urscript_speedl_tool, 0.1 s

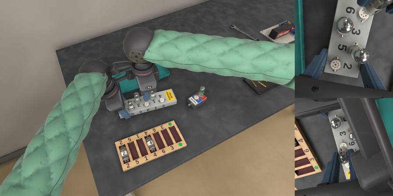R -30 508 374, 0 100 0, -27 0 96, 17. L -111 576 364, 25 97 7, 27 0 -96, 60. Camera 1396, -4 82 58, 100 5 0

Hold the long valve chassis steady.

speedl(in_tool([-0.008, 0.002, 0.063, 0.01, -0.01, 0.03]), a=5) # right
rq_move(233) # right
speedl(in_tool([0.000, 0.000, 0.000, 0.00, 0.00, 0.00]), a=5) # left
rq_move(130) # left
